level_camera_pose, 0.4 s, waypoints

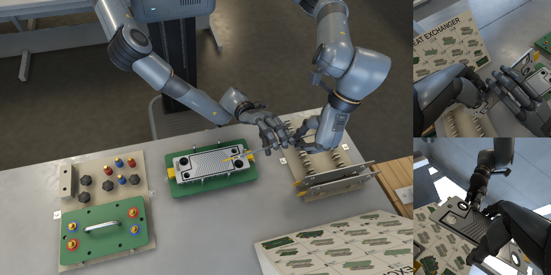R 200 606 336, 35 31 -89, 17 -95 -26, 96, tips 17 -13 122, 29 106 123, 6 107 125, -18 107 121. L 247 567 338, -33 89 31, -8 -36 93, 0, tips 17 -38 123, 24 -55 124, 6 -51 124, -14 -43 56. Base. Camera 803, 1 86 52, 100 -2 0
R550651334535531411517405474096t500500500i500500500m500500500r500500500 L562642335467589531492464593000t500500500i500500500m500500500r500500500 B500500500

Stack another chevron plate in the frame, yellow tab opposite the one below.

R550651334535531411517405474087t500509503i499495502m500492500r500493499 L562642335467589531491464593000t502472487i499514493m500513492
